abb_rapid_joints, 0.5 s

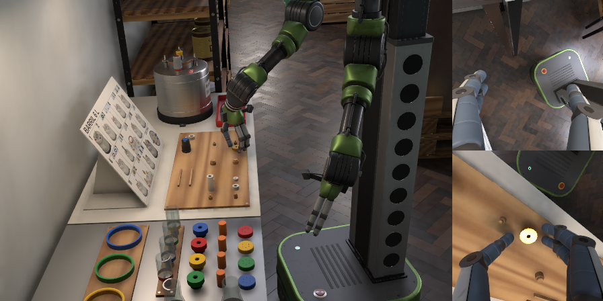R joints -33 -1 68 -37 -74 -73, 388 -88 28, -4 6 -100, -48 87 7, 45, tips 0 -31 145, 12 31 147, -12 30 147. L joints 58 -5 64 15 -107 -8, 240 340 12, 21 -27 -94, -52 -84 12, 126, tips 0 75 145, 12 -74 147, -12 -74 147. Torso joints 817. Base. Camera 670 1498 868, -14 -87 -47, -98 19 -6
T_ROB_R: MoveAbsJ [-32.6,-0.9,68.2,-37.5,-73.9,-73.3], vmax, fine, tool0;
T_ROB_R: g_MoveTo 44.5;
T_ROB_R: Set_thumb [0.0,-31.2,145.0];
T_ROB_R: Set_index [11.5,30.8,146.7];
T_ROB_R: Set_middle [-11.5,30.1,146.8];
T_ROB_L: MoveAbsJ [58.0,-4.7,63.6,15.0,-106.9,-7.8], vmax, fine, tool0;
T_ROB_L: g_MoveTo 126.1;
T_ROB_L: Set_thumb [0.0,75.2,145.4];
T_ROB_L: Set_index [11.5,-74.1,146.5];
T_ROB_L: Set_middle [-11.5,-74.1,146.5];
Set_torso [816.7];
Set_base [0.0,0.0,0.0];

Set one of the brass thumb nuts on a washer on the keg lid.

T_ROB_R: MoveAbsJ [-32.7,-0.8,67.9,-37.5,-73.8,-73.2], vmax, fine, tool0;
T_ROB_R: g_MoveTo 33.6;
T_ROB_R: Set_thumb [0.0,-25.0,145.4];
T_ROB_R: Set_index [11.5,24.2,146.7];
T_ROB_R: Set_middle [-11.5,23.2,146.8];
Set_base [0.1,-0.1,0.0];
